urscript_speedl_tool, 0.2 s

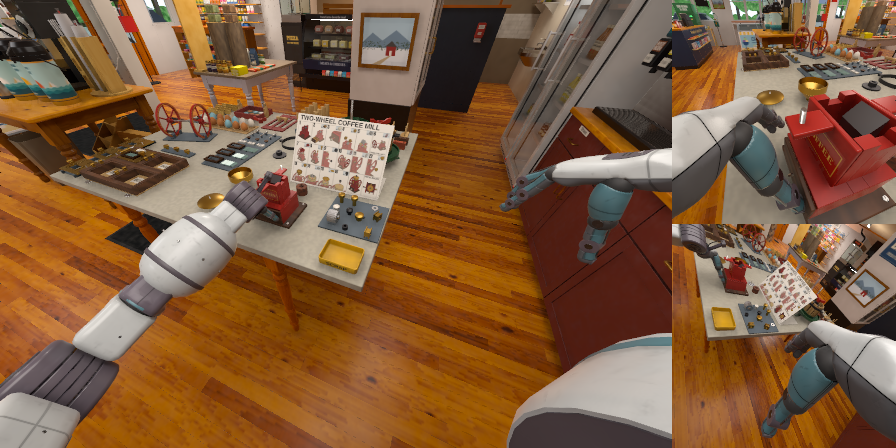R 386 289 296, 0 100 0, -37 0 93, 119, tips 21 -14 152, 30 130 154, 6 130 155. L -284 536 621, 20 86 47, 92 1 -40, 119, tips 20 14 151, 34 -130 154, 9 -130 154. Base. Head -22 44. Camera 594, 0 69 72, 100 0 0

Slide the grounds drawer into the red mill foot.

speedl(in_tool([0.000, 0.000, 0.000, 0.00, 0.00, 0.00]), a=5) # right
rq_move(0) # right
set_thumb([0.000, 0.000, 0.000]) # right
set_index([0.000, 0.000, 0.000]) # right
set_middle([0.000, 0.000, 0.000]) # right
speedl(in_tool([0.000, 0.000, 0.000, 0.00, 0.00, 0.00]), a=5) # left
rq_move(0) # left
set_thumb([0.006, -0.010, 0.000]) # left
set_index([0.000, 0.000, 0.000]) # left
set_middle([0.000, 0.000, 0.000]) # left
set_base([0.000, 0.000, 0.00])
set_head([0.00, 0.00])
